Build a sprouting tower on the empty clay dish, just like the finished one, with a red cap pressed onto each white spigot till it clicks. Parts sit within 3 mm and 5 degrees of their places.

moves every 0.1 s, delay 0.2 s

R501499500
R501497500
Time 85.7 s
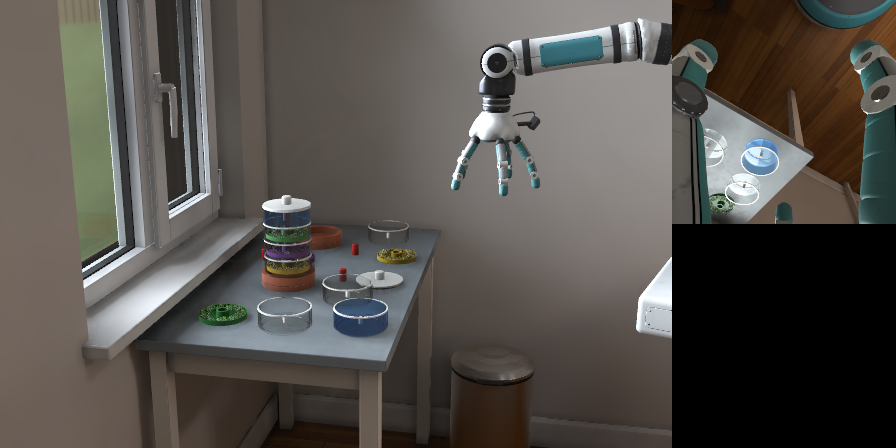C515 R586595699500600500447500415158t500410647i585472647m553573647r447573647l415472647e686526676

R502493501e500494500
R502487501e500486500
R501480500e500480500
R501476500e500479500
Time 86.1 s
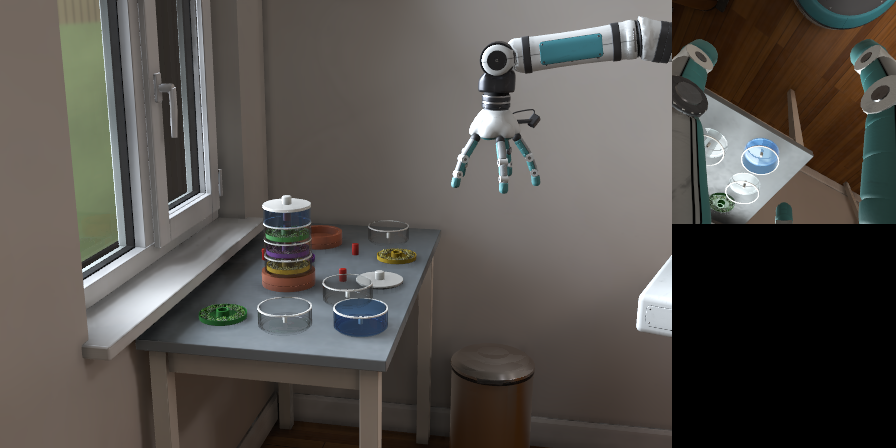C515 R586593699500600500447500415158t500410647i585472647m553573647r447573647l415472647e686526676

R501473500e500479500
R502475501e500479500
R502477501e500479500
R501480501e500479500
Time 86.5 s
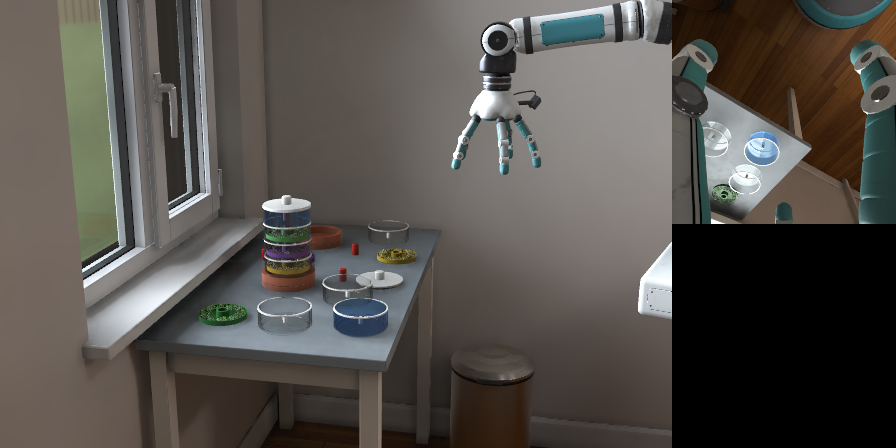C515 R586583699500600500447500415158t500410647i585472647m553573647r447573647l415472647e686517676

R501478500e500479500
R501479500e500479500
R502478500e500479500
R502479501e500479500
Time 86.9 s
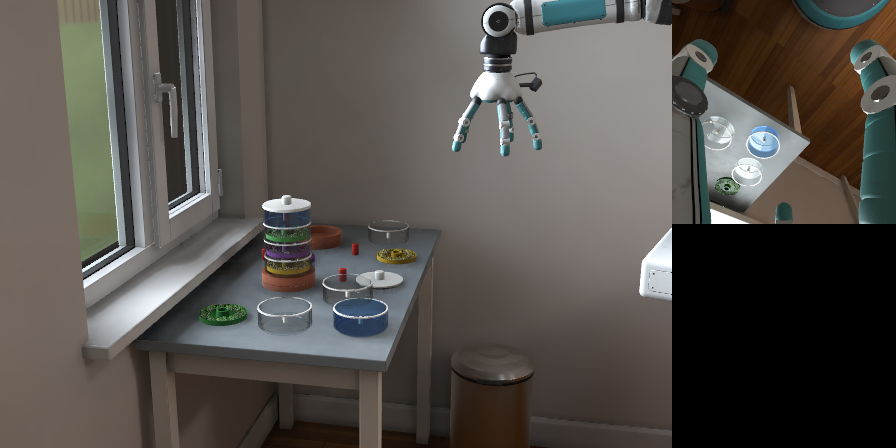C515 R586572699500600500447500415158t500410647i585472647m553573647r447573647l415472647e686505676

R501478501e500479500
R501479500e500479500
R502479500e500479500
R502479500e500479500
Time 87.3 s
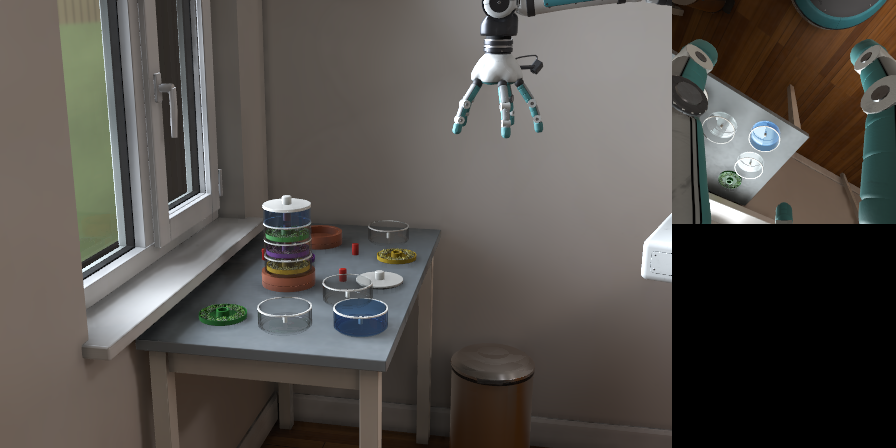C515 R586564699500600500447500415158t500410647i585472647m553573647r447573647l415472647e686498676

R501481501e500479500
R501486501e500481500
R502493501e500489500
hold
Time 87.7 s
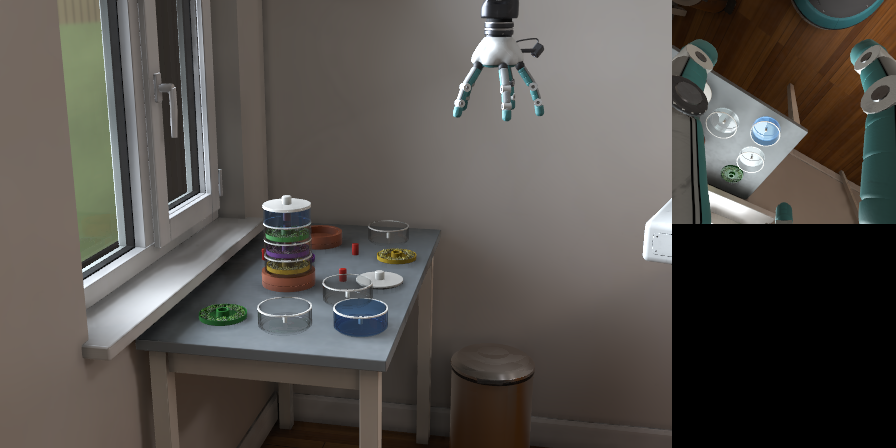C515 R586556699500600500447500415158t500410647i585472647m553573647r447573647l415472647e686487676

hold
R501498500
hold
Rt500501500i499500500l501500500
R499502503500504502500t500504500i496501500m498497500r502497500l504501500
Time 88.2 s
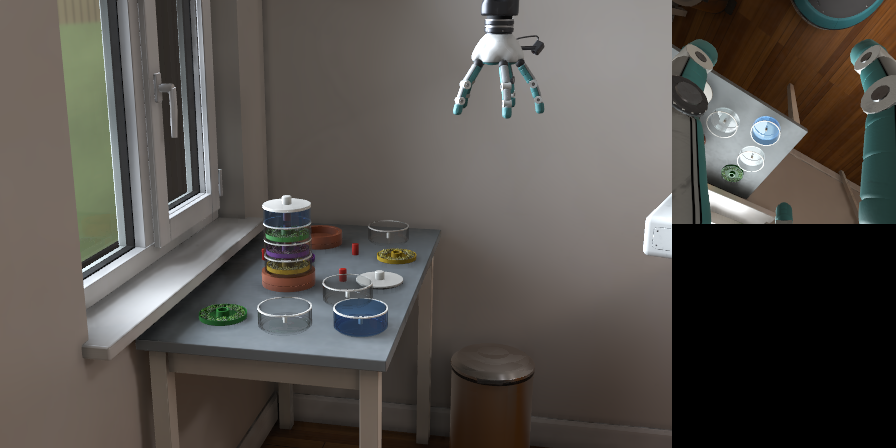C515 R586556699500600500447500415158t500410647i585472647m553573647r447573647l415472647e686486676

R496508505501511505500t500507500i493502500m496494500r504494500l507502500
R494512507501515507500t500510500i491503500m494492500r506492500l509503500
R493513507501516508500t500510500i490503500m494491500r506491500l510503500
R493512508500516508500t500509500i490504500m494491500r506491500l510504500
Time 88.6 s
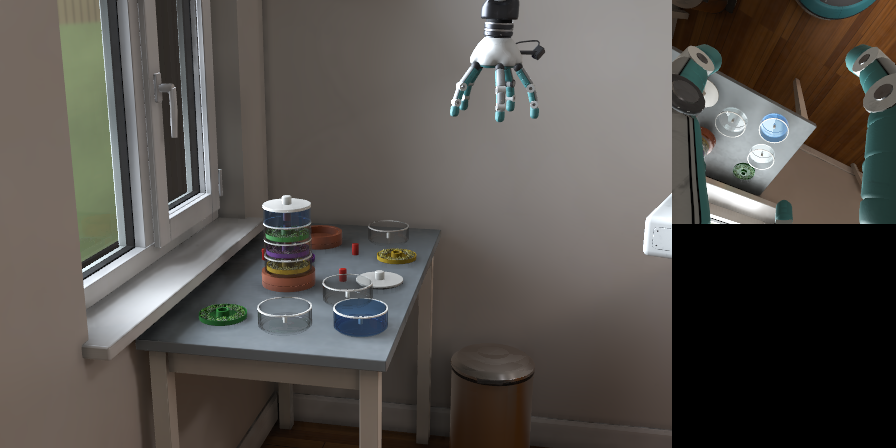C515 R585558700495600501438498421153t500416647i580474647m550568647r450568647l420474647e686486676

R494511508500516508500t500506500i490504500m494491500r506491500l510504500
R494511507500516508500t500505500i490504500m493491500r507491500l510504500
R495511507499516508500t500505500i490503500m493491500r507491500l510503500
R495511507499516508500t500506500i490503500m493491500r507491500l510503500
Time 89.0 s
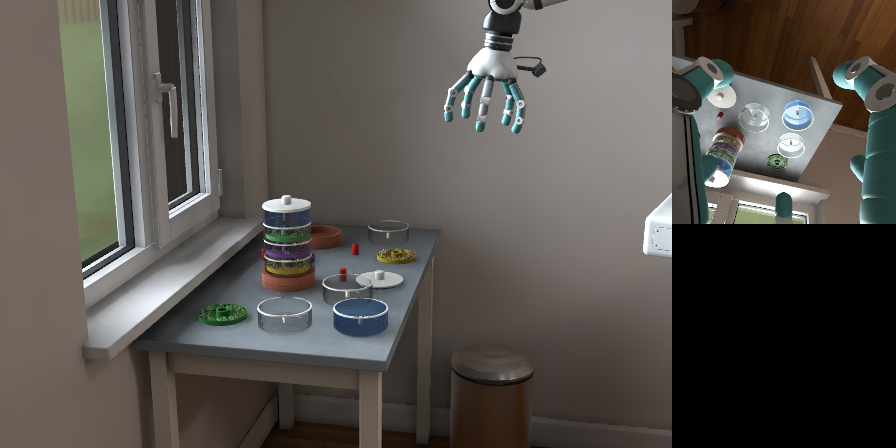C515 R580565704483598505420489441126t500427647i567479647m541557647r459557647l433479647e688486675

R495511508499516508500t500507500i489503500m493491500r507491500l511503500
R495510508498515508500t500508500i489503500m493491500r507491500l511503500
R495509507498515509500t500509500i489503500m493491500r507491500l511503500
R496509507498516509500t500509500i489504500m493490500r507490500l511504500
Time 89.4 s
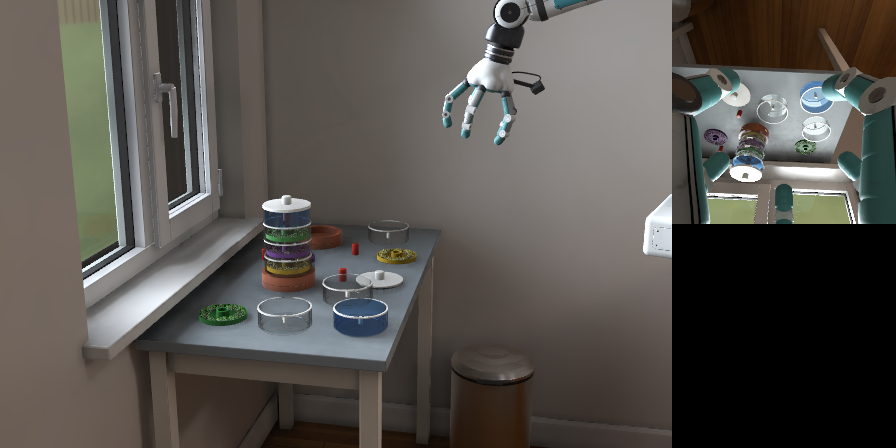C515 R577569707475596508411480459106t500433647i556482647m534547647r466547647l444482647e689486675

R496508507497515509500t500509500i489504500m493490500r507490500l511504500
R497508507497515509500t500509500i489504500m493490500r507490500l511504500
R497508507497515509500t500510500i488504500m493490500r507490500l512504500
R498507507496515509500t500511500i488504500m493490500r507490500l512504500
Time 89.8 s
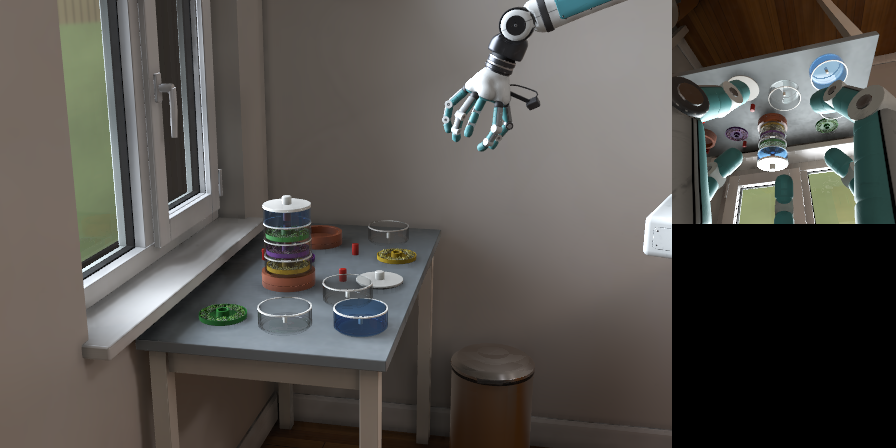C515 R575573710464593511408466482081t500444647i544486647m527537647r473537647l456486647e691486675

R498507507495514509500t500511500i488504500m493491500r507491500l512504500
R498506507495514510500t500511499i494502499m496495499r504495499l506502499
R499506506495514510500t500511499i495502499m497496499r503496499l505502499
R499505506495514510500t500512500
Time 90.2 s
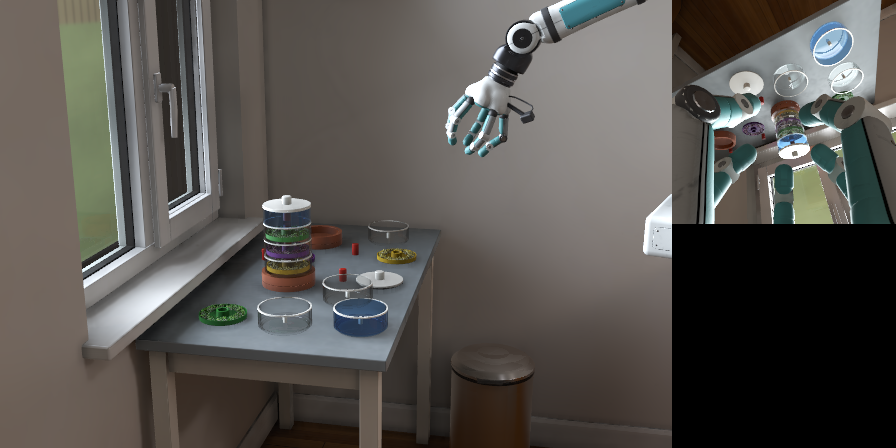C515 R573577712455588514411454505055t500457647i531490647m519526647r481526647l469490647e692486675

R500505506495514510500t500501500i497501499m498497499r502497499l503501499
R500505506494514510500t500509496i483505493m490486493r510486493l517505493
R501504506494513510500t500502500i499500500m500500501r500500501l501500500
R501504506493513510500t500503500i499500500m499499500r501499500l501500500
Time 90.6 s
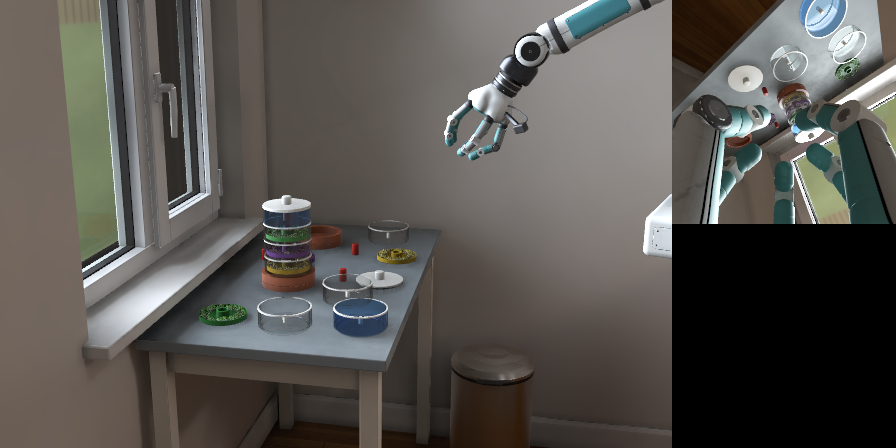C515 R571579715445582519423442527043t500467647i527492646m516523646r484523646l473491646e693485674

R502503505493513510500t500510497i490503495m494492495r506492495l510503495
R502502505493512510500t500499501i505498502m503504501r497504501l495498502
R502502505493511510500t500500501m504505502r496505502
R502501504495508508500
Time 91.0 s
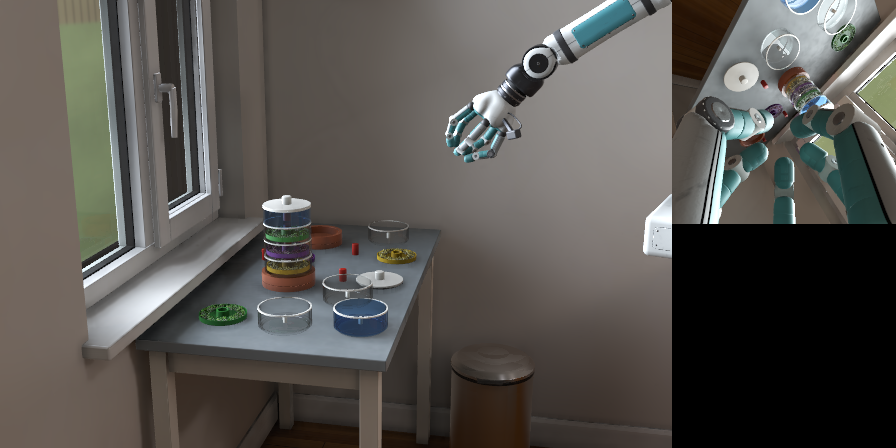C515 R571581717438575522439436547026t500475644i518494643m511516643r489515643l482494643e695485674

R502500501
hold
R501499500500500500500l499500500
R501499501
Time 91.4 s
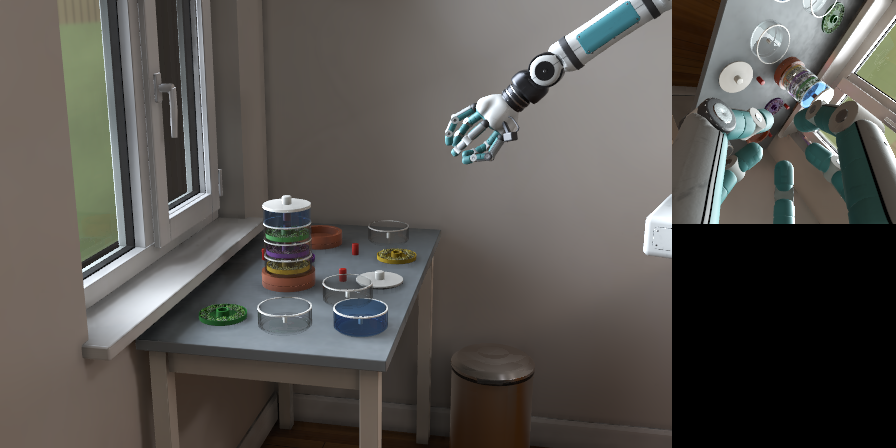C515 R571582718433571524450434556040t500472646i527491646m516523646r483523646l473491646e696485674

hold
B502500500
B506501500
B511502500
B517502500
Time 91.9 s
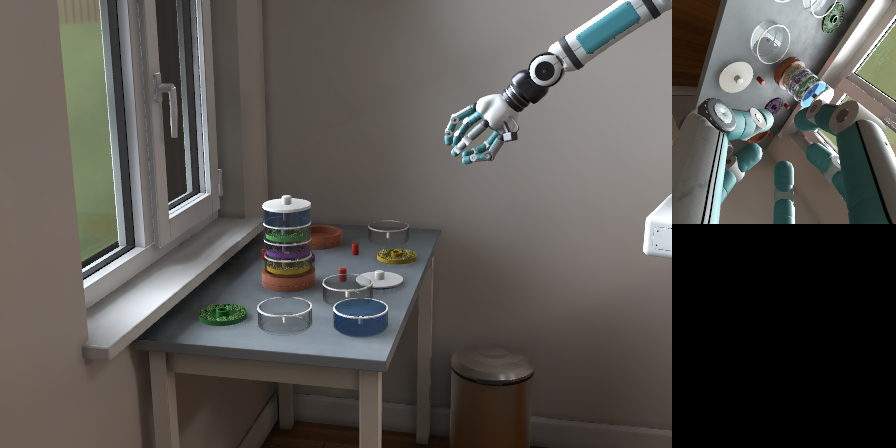C515 R571582718433570524450434556041t500471646i527491646m517523646r483523646l473491646e695485674

B522502500
B527503500
B532504500
B537505500
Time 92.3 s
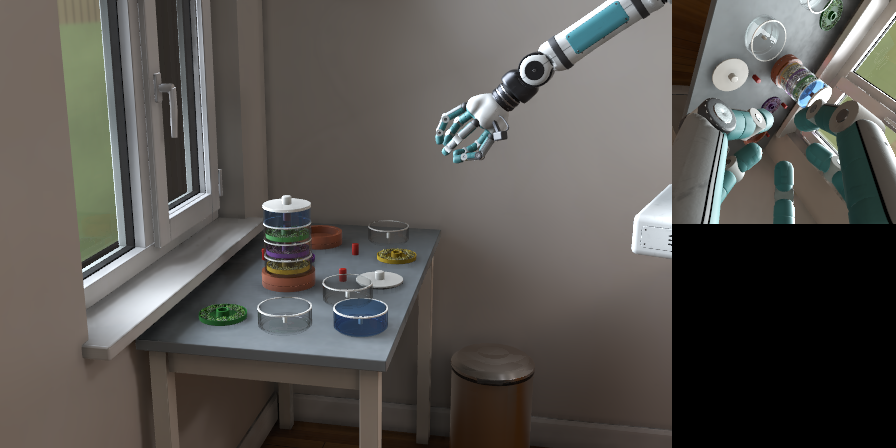C515 R565581721433570524450434556041t500471646i527491646m517523646r483523646l473491646e689485677

B541506500
B544506500
B547506500
B551506500
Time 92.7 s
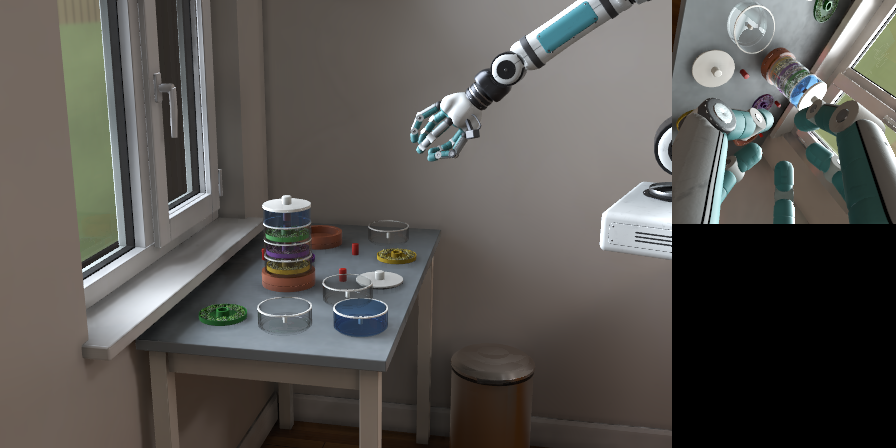C515 R551582728433570524450434556041t500471646i527491646m517523646r483523646l473491646e675485683

B554506500
B556507500
B557507500
B558507500
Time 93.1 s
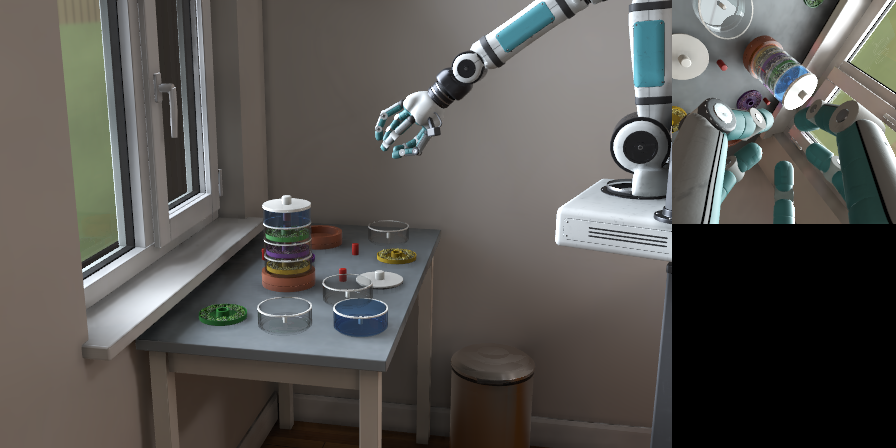C515 R531582737433571524450434556041t500471646i527491646m517523646r483523646l473491646e655485693

B559507500
B559508500
B559508500
B558508500
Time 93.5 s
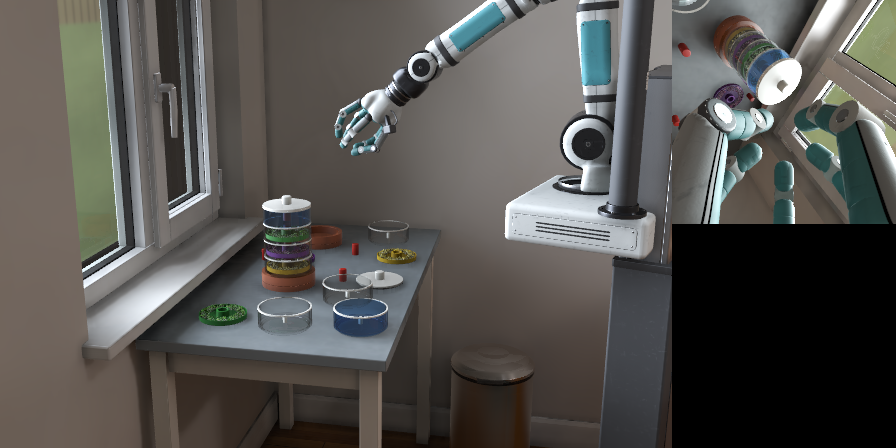C515 R508582748433571524450434556041t500471646i527491646m517523646r483523646l473491646e632485703

B556507500
B555507500
B553506500
B550506500
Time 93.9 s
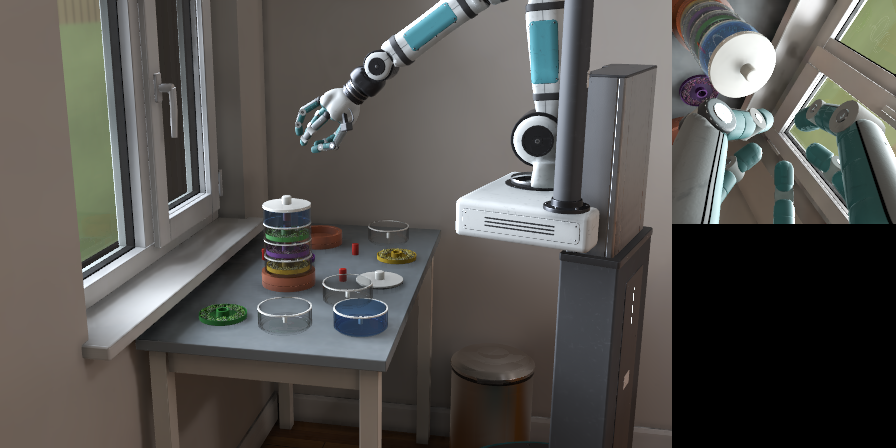C515 R484582759433571524450434556041t500471646i527491646m517523646r483523646l473491646e609485714

B546506499
B543506499
B539505500
B535504501
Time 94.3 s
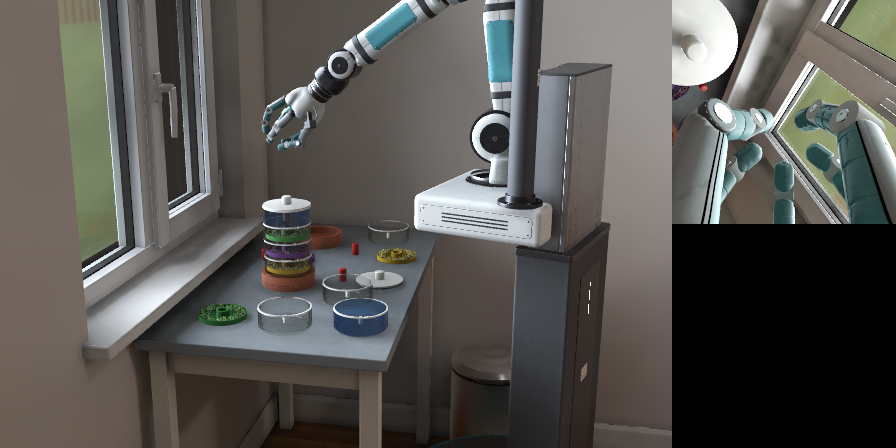C515 R464582768433571524450434556041t500471646i527491646m517523646r483523646l473491646e589485723

B530504500
B525503500
B520502500
B515502500
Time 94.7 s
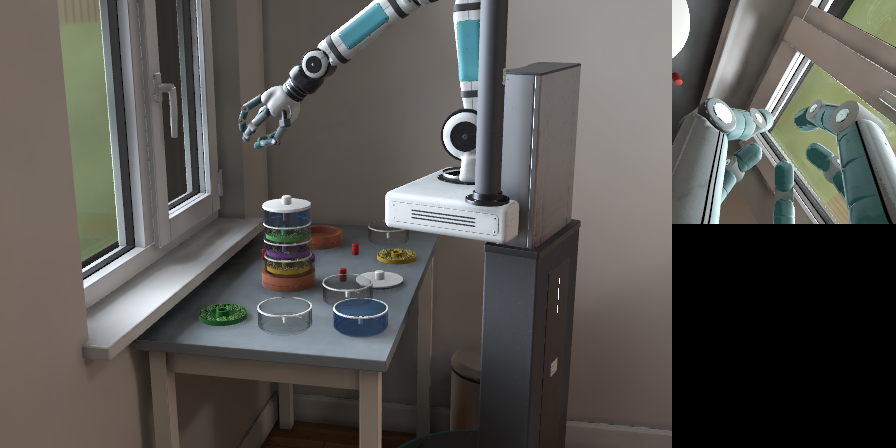C515 R450582775433571524450434556041t500471646i527491646m517523646r483523646l473491646e574485730

B510502500
hold
hold
hold
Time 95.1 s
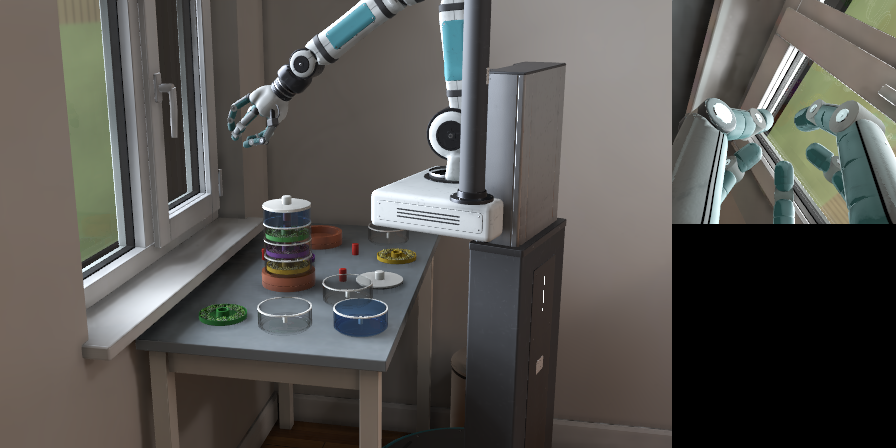C515 R444582778433571524450434556041t500471646i527491646m517523646r483523646l473491646e568485733

hold
hold
hold
hold
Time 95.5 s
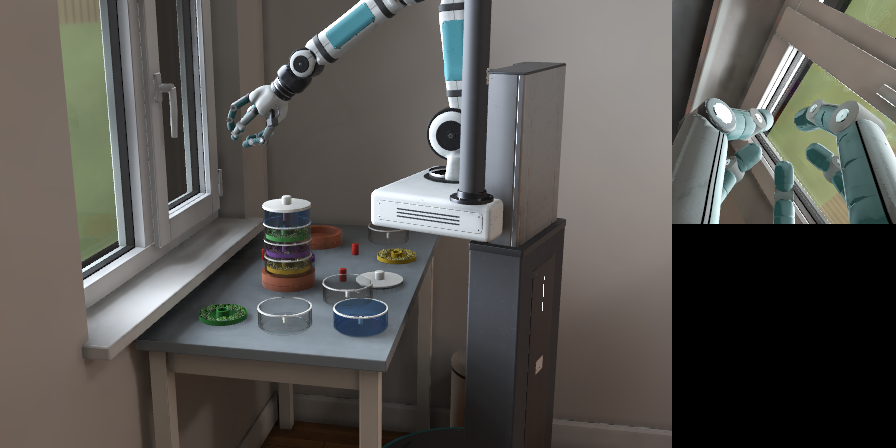C515 R444582777433571524450434556041t500471646i527491646m517523646r483523646l473491646e568485733

hold
R503502510500501499500
R505506520500503497500
R506515531500505495500
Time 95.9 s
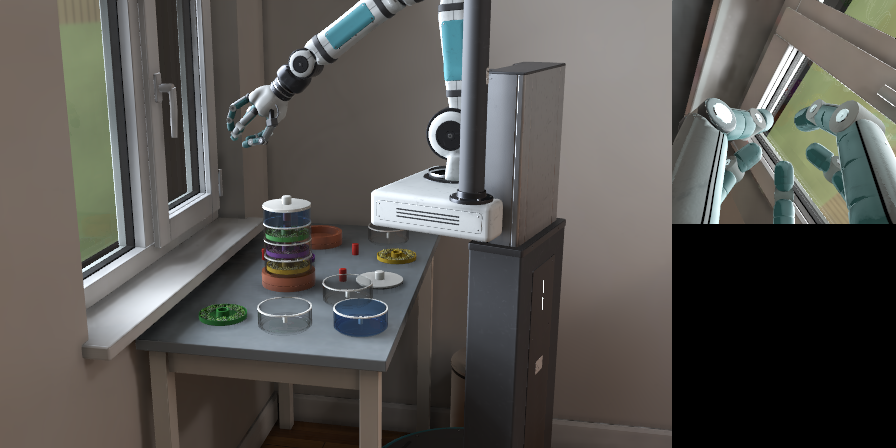C515 R444582778433571524450434556041t500471646i527491646m517523646r483523646l473491646e568485733

R507523538499506493500
R508528542498507493500
R509529543498508493500
R510530542498509495500
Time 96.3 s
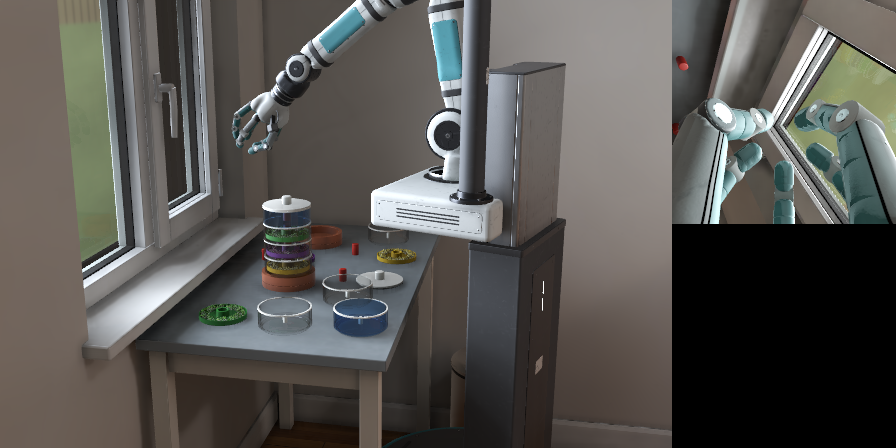C515 R446590792442576528449439560041t500471646i527491646m517523646r483523646l473491646e561486736

R509531541498509497500
R509531541498509499500
R510531541499510500500
R510532540499510501500
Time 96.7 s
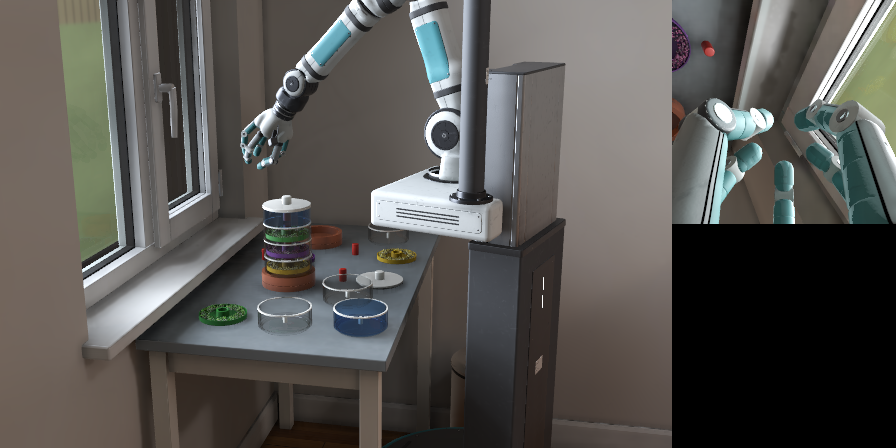C515 R450604810451581532453445569041t500471646i527491646m517523646r483523646l473491646e549489745

R510532539499510502500
R509532540499510501500
R509532540497509500500
R509532540495509498500
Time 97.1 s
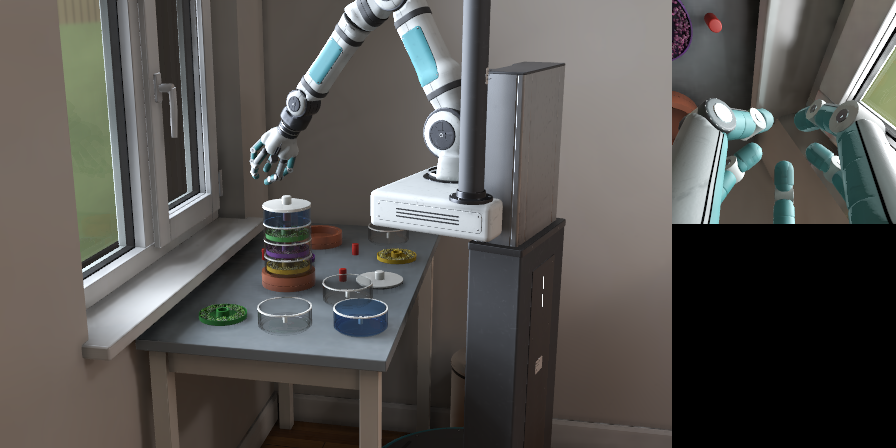C515 R453618827455581537465446576041t500471646i527491646m517523646r483523646l473491646e539495757

R510531540493509495500
R509531539491509493500
R508530537490508491500
R506528533488507490500
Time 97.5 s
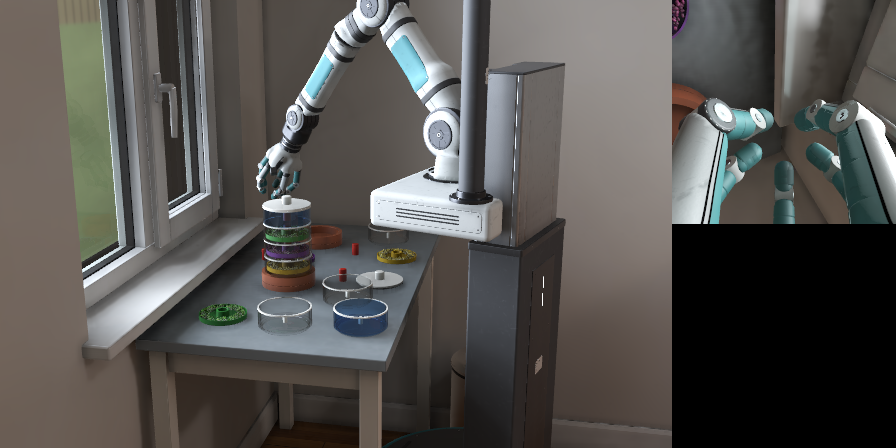C515 R457633844464587535473455585041t500471646i527491646m517523646r483523646l473491646e531504770

R506525531488506489500
R505524529488506489500
R505524528487505489500
R505524526487504490500
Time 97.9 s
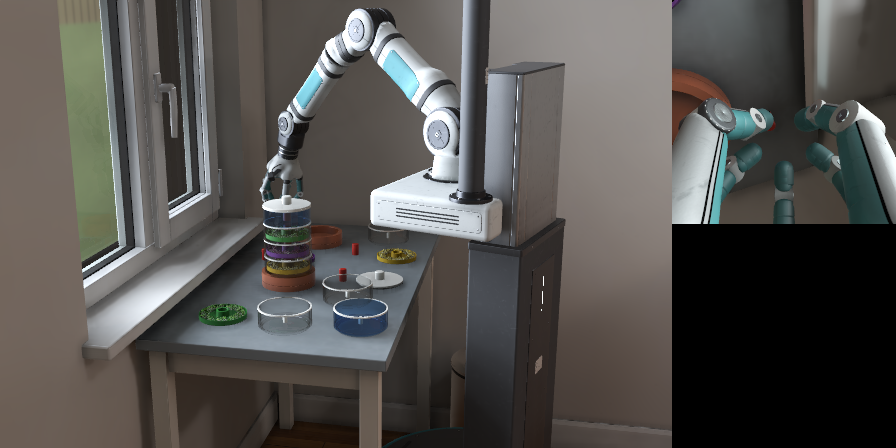C515 R460646858481596521477475594041t500471646i527491646m517523646r483523646l473491646e525519784

R504523524489504491500
R503519518492503493500
R503513512495502495500
R502505505
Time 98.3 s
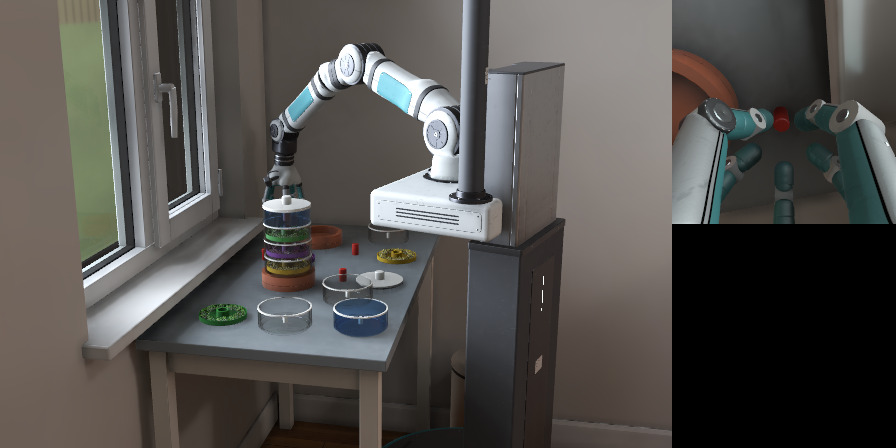C515 R462657869497600503481496598041t500472646i527491646m517523646r483523646l473491646e520540796

R500501501499500500500
R500499499
hold
hold
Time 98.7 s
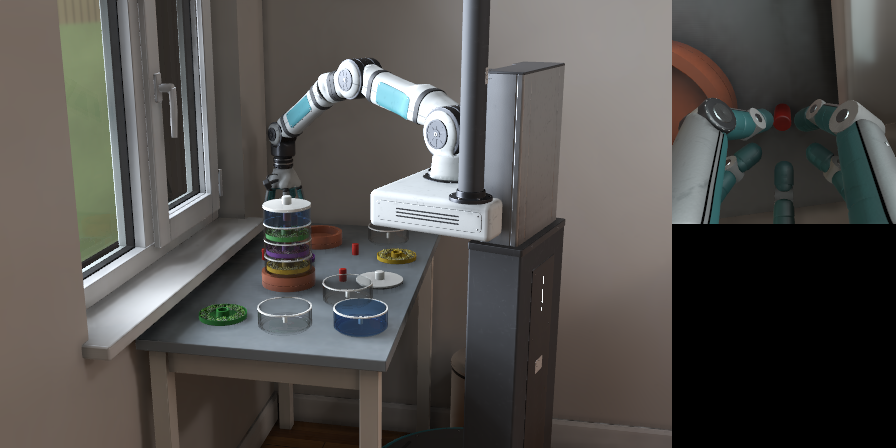C515 R463659871500600499482501598041t500472646i527491646m517523646r483523646l473491646e519550799

hold
R501498499
R501497499
hold
hold
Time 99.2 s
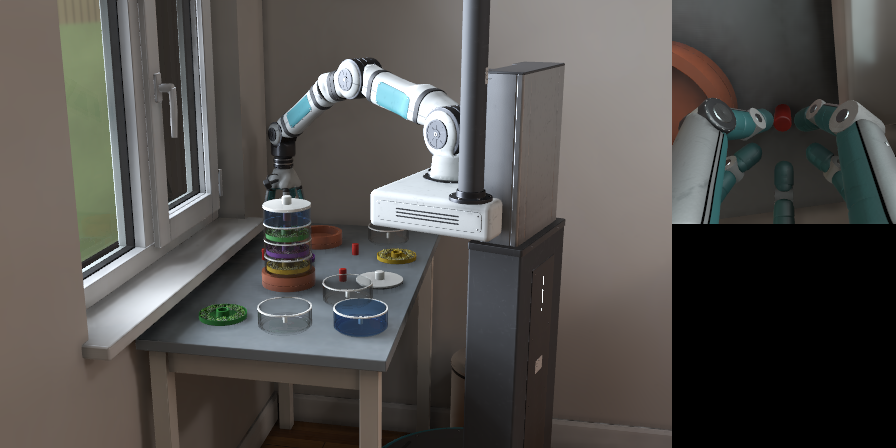C515 R463659871500600499482501598041t500472646i527491646m517523646r483523646l473491646e519550799

hold
R500508499t500503500i497501500m498497500r502497500l503501500
R500516498t500507500i494502500m496495500r504495500l506502500
R501521498t500510500i491503500m494492500r506492500l509503500
R501519499t500511500i489504500m493491500r507491500l511504500
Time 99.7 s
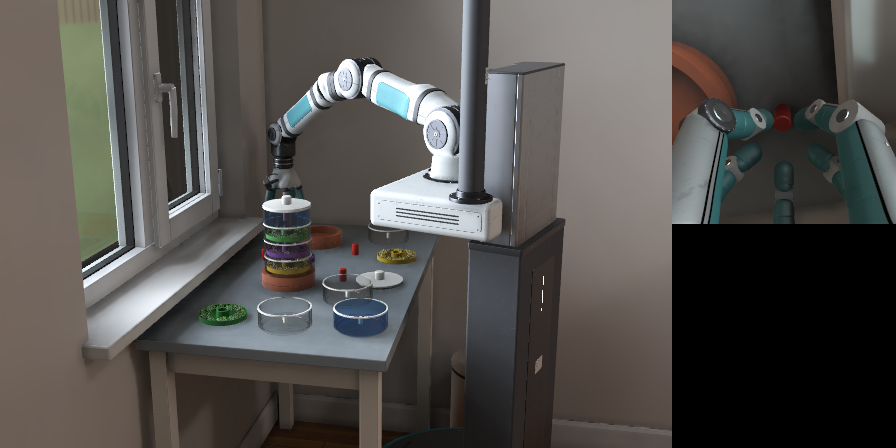C515 R463660871500600499482500598040t500472646i527491647m517523647r483523647l473491646e519551799

R501515499t500504499i495502498m497496498r503496498l505502498
R501509499t500513493i481506489m488484489r512484489l519506489
R501504499t500502500i498501500m499498500r501498500l501500500
Rt500501500i498501500m499499500r501499500l501500500
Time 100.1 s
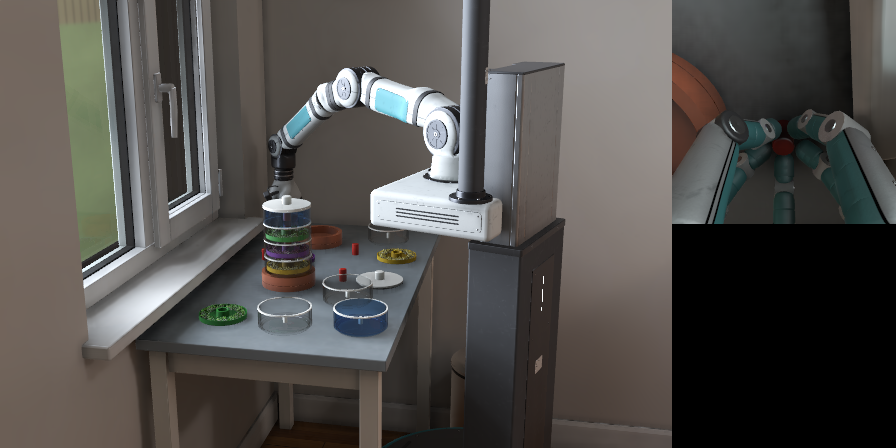C515 R463669870500600499482501598019t500483646i517494647m510515647r490515647l483495647e518556800

Rt500513493i482506489m490485489r511485489l517506489
Rt500525482i467511472m480472472r520472472l533511472
R501499499t500528478i464512465m478469466r522469466l536512466
R502489499r522470466
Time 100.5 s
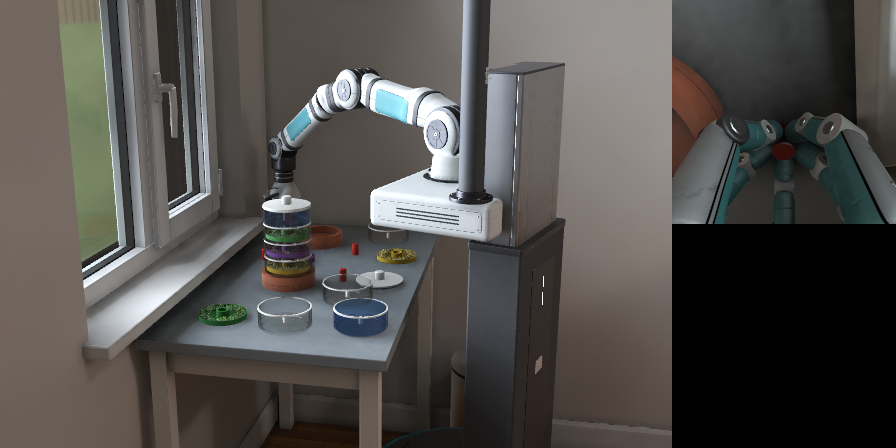C515 R463669870500600500482500598014t500485646i514495645m509512645r491512645l485495645e518557800

R505477499501500500500
R515466498i465511467
R527462496l535512468
R539467495
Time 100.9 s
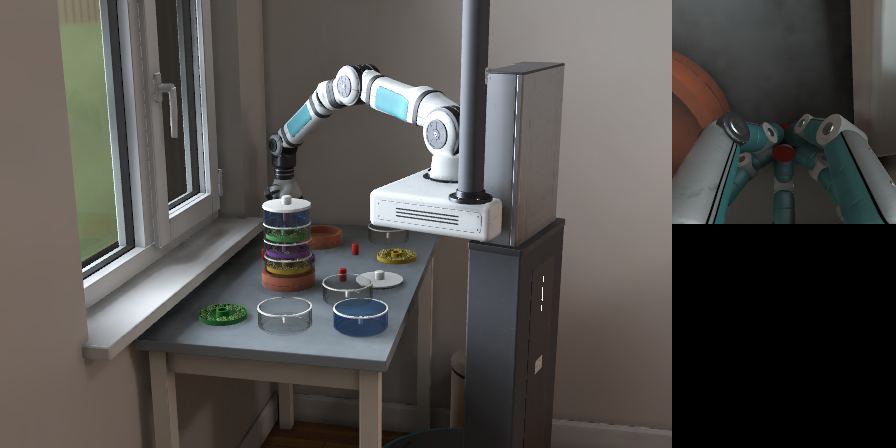C515 R464665870500600500482500598011t500486644i513496644m508512644r492511644l487496644e518552800

R546476493
R549484493
R550488493
R551493493
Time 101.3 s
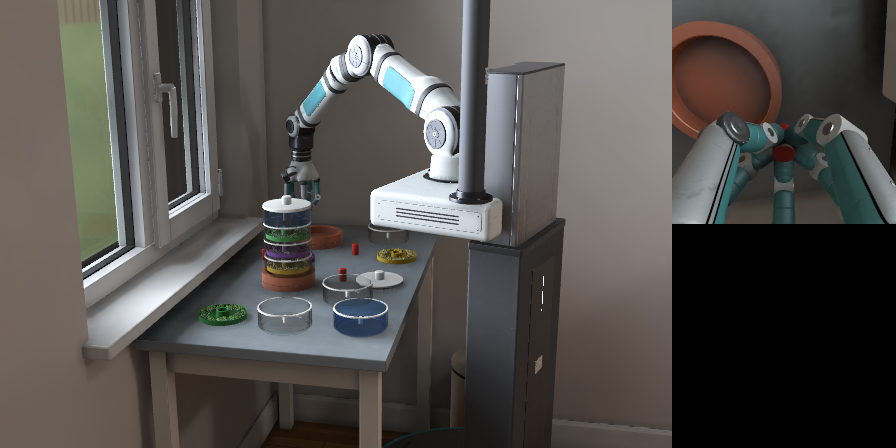C515 R479652868499600501482499598011t500486644i513496644m508512644r492511644l487496644e527533797

R552495492
R552498492
R552500492
R552502493
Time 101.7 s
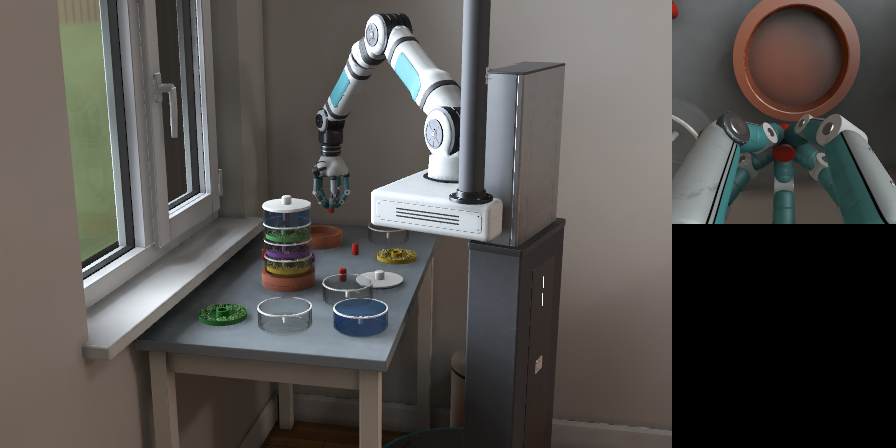C515 R504649864499600500482499598011t500486644i513496644m508512644r492511644l487496644e541519794

R551504493
R550506493
R548508493
R538509494
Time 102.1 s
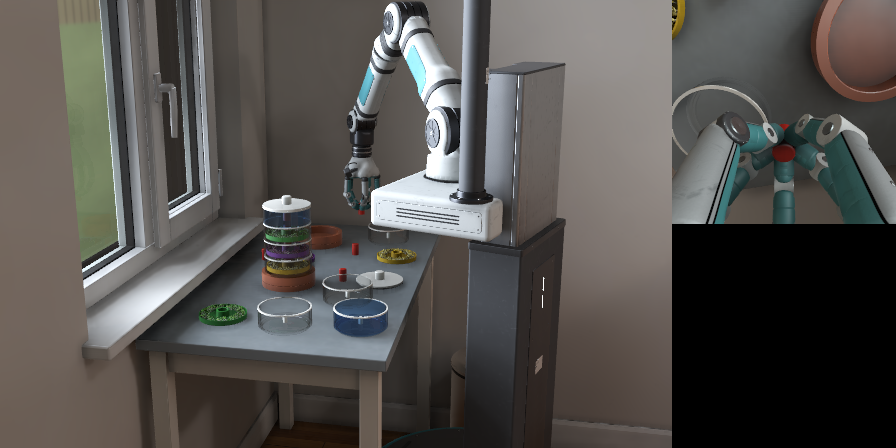C515 R523650862499600500482499598011t500486644i513496644m508512644r492511644l487496644e548515794

R525510496500500499500
R512506497
hold
hold
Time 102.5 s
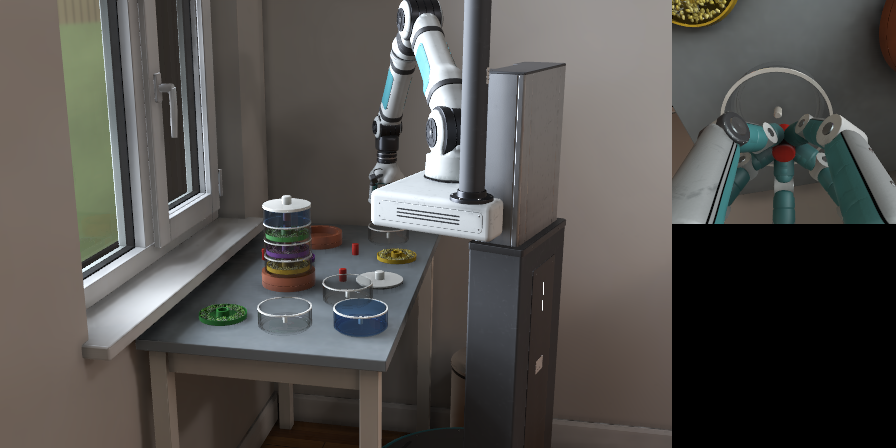C515 R540654859500600500482500598011t500486644i513496644m508512644r492511644l487496644e555514795

R500499499
R501501499
R501510500
R501519500
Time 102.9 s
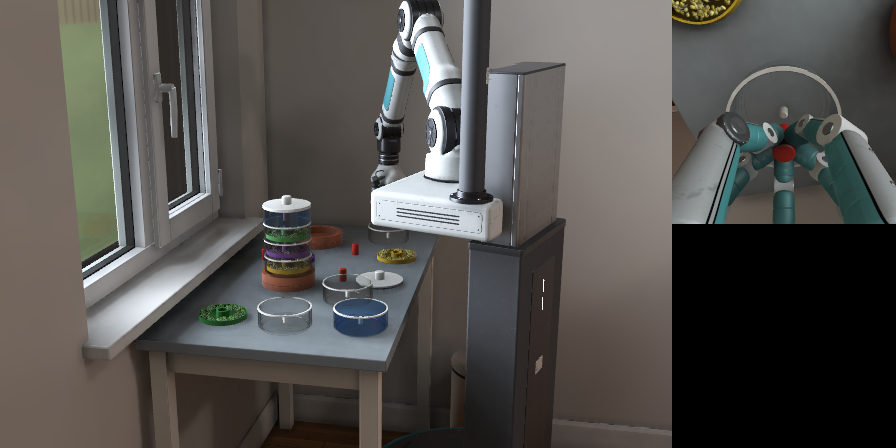C515 R540655859500600500482500598011t500486644i513496644m508512644r492511644l487496644e556514795

R500521499
R500518499
R501515499
R501512499
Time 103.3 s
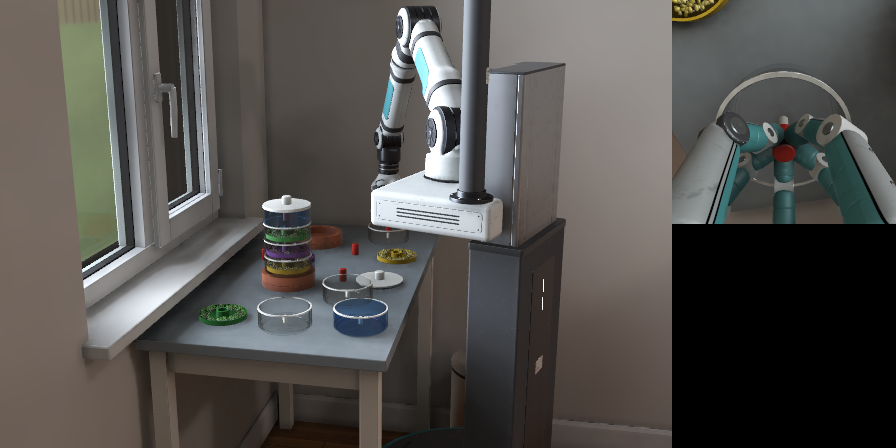C515 R540663859500600500482500598011t500486644i513496644m508512644r492511644l487496644e555518799

R500511499
R500510499i465510467r523470466l534513468
R500512499
R500516499i465511467r522470467l535511468
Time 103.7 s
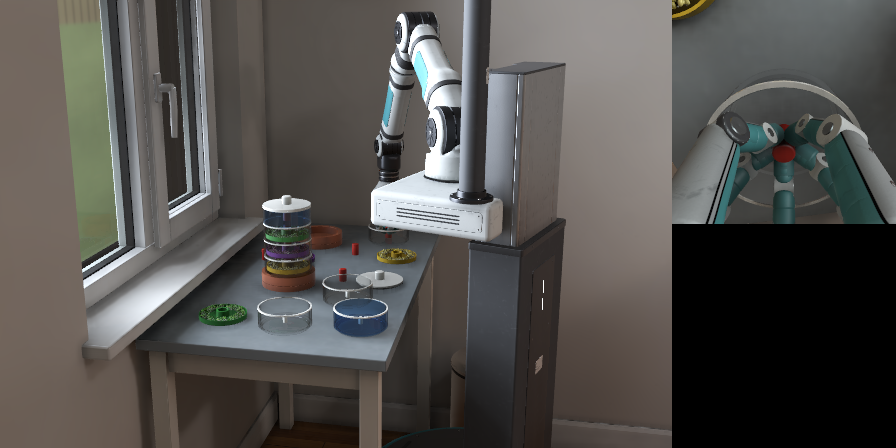C515 R540667859500600500482500598011t500486644i513496644m508511644r492511644l487496643e554522801

R500515499
R500515499
hold
hold
R500508499
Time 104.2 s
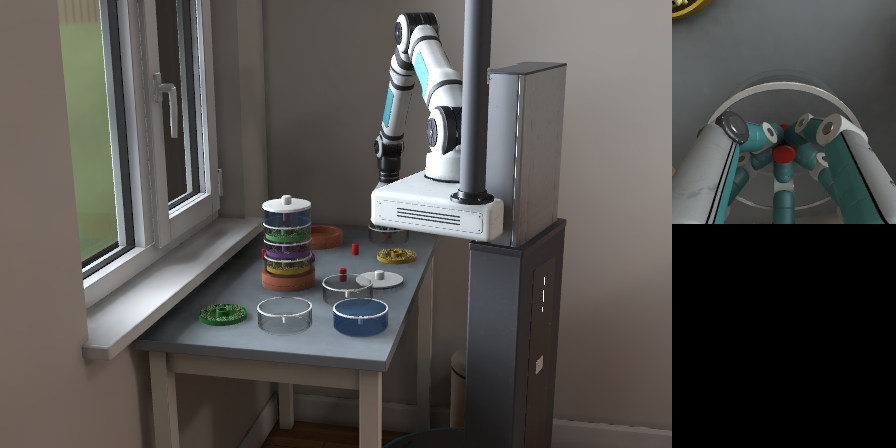C515 R540668859500600501482499598011t500486644i513496643m507511643r492511643l487495643e554523802

R500501499
R500493499
R500485499
R501480499
R501481499
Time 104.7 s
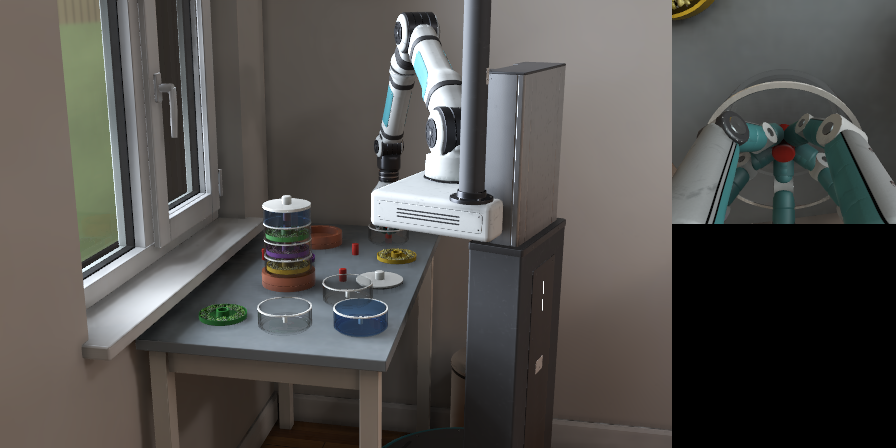C515 R540667859500600500482500598011t500486644i513496644m507511643r492511644l487495643e554522801

R501489499
hold
R500499499
hold
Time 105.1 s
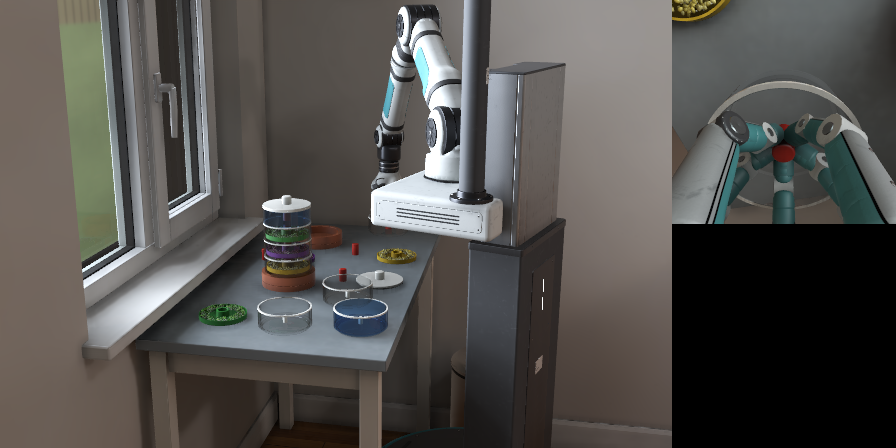C515 R540660859500600500482500598011t500486644i513496644m507511643r492511644l487495643e555517798

R499497499
R494491498
R486484498
R471481496
R458483495
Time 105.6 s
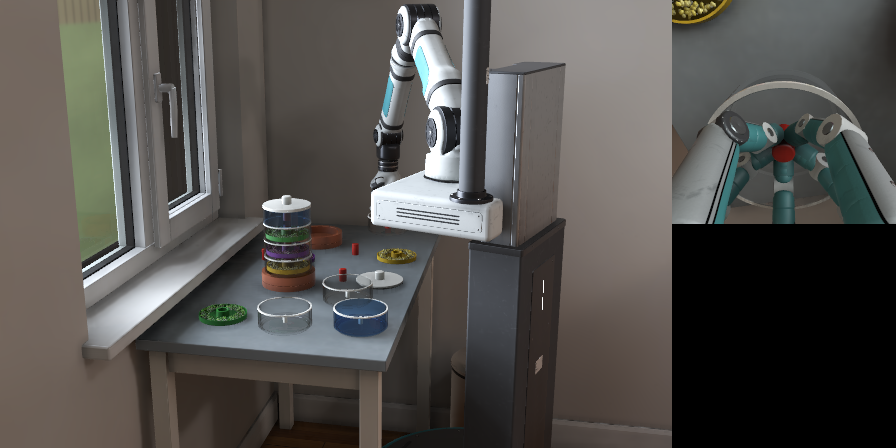C515 R539658859500600500482500598011t500486644i513496644m507511643r492511644l487495643e554516796

R451488494
R450491494
R450494494
R450497494
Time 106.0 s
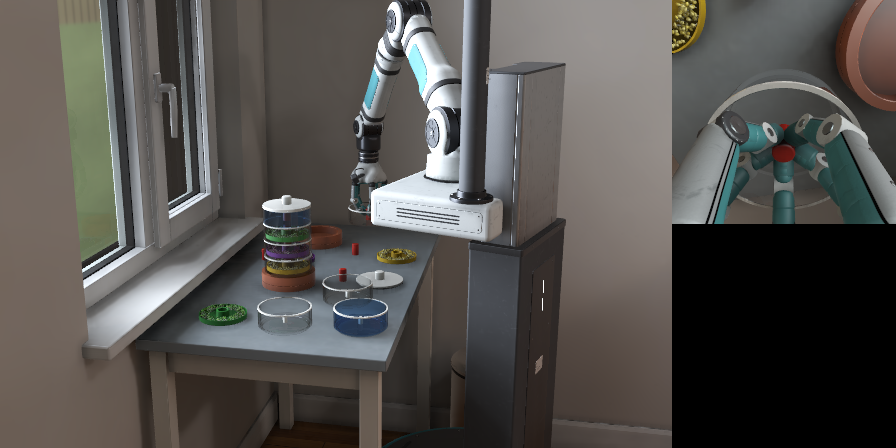C515 R523652858500600500482500598011t500486644i513496644m507511643r492511644l487495643e547515793

R450501494
R452503495
R463506496
R476507497
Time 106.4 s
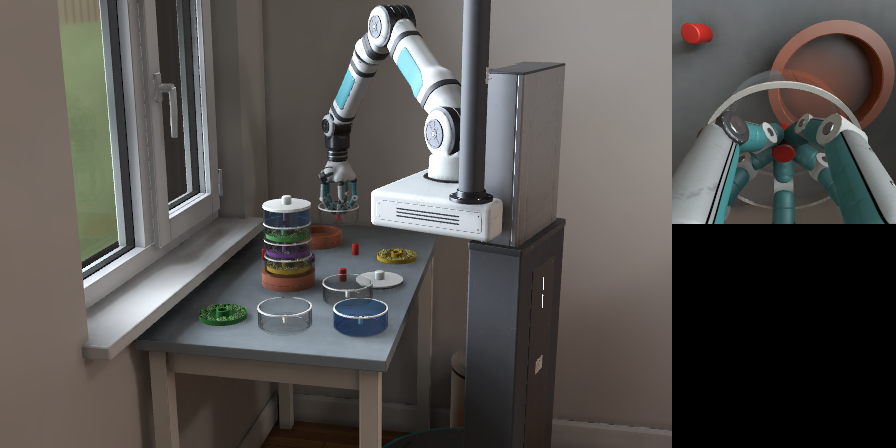C515 R501651856501600500482500598011t500486644i513496644m507511643r492511644l487495643e537518792

R489504498
R498501499
hold
hold
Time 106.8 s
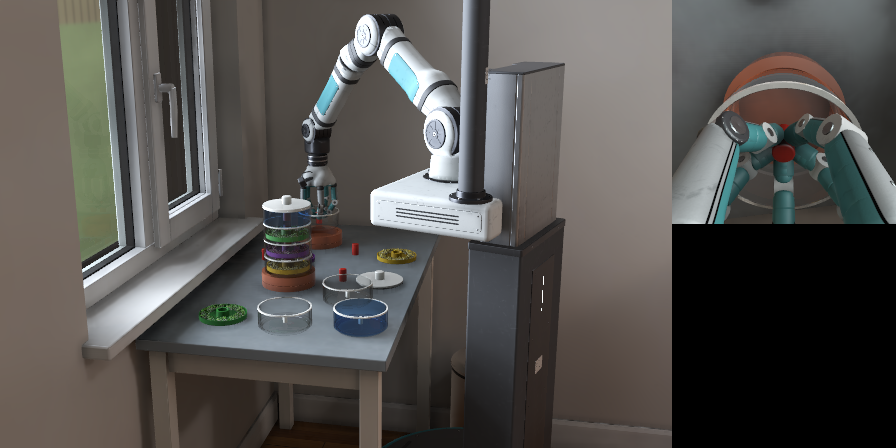C515 R489654855501600500482500598011t500486644i513496644m507511643r492511644l487495643e531523792

R501504500
R501509500
R501510500
R501507500
